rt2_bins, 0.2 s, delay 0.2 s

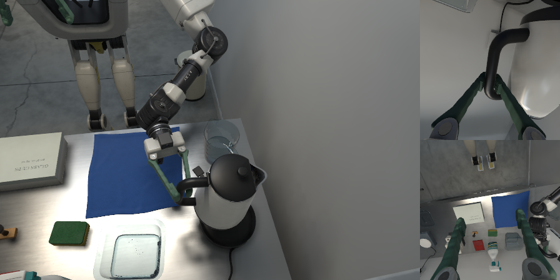R 435 10 1357, 0 0 -100, 0 100 0, 124. L 851 305 1156, 98 21 -2, -21 98 -6, 14. Camera 1098 283 1746, -54 16 -82, 18 98 7

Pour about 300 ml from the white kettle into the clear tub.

0 128 128 128 128 128 128 0 131 132 112 131 126 133 254
